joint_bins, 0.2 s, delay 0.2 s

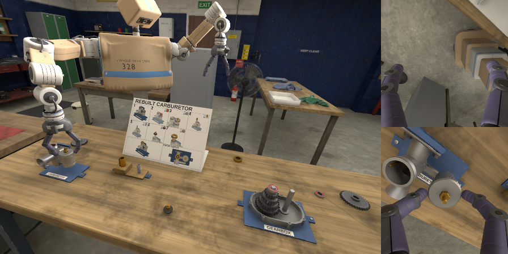R joints 91 31 -111 58 -73 11 32, 478 -360 116, -1 0 -100, 4 100 0, 53, tips 0 -35 146, 0 34 146. L joints -18 139 32 109 -76 44 -133, 326 391 392, 0 0 -100, 0 -100 0, 126, tips 0 75 146, 0 -74 147. Torso joints 610. Base. Camera 1206 -118 544, -83 35 -44, 36 93 5

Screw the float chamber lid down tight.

136 128 116 134 134 135 71 112 128 128 128 128 128 128 128 128 128 128 128 128 128 255 128 128 128 128 128 128 128 128 128 128
